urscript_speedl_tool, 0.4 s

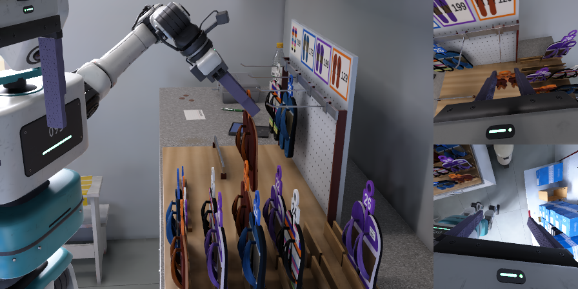R -231 227 612, 0 100 0, -28 0 -96, 128. L 81 353 1164, 66 74 11, 14 2 -99, 49. Base. Camera 1572, 0 36 93, 100 -1 0

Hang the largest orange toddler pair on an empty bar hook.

speedl(in_tool([0.000, 0.000, 0.000, 0.00, 0.00, 0.00]), a=5) # right
rq_move(0) # right
speedl(in_tool([0.015, -0.028, 0.079, -0.10, -0.08, 0.05]), a=5) # left
rq_move(166) # left
set_base([0.000, 0.000, 0.000])
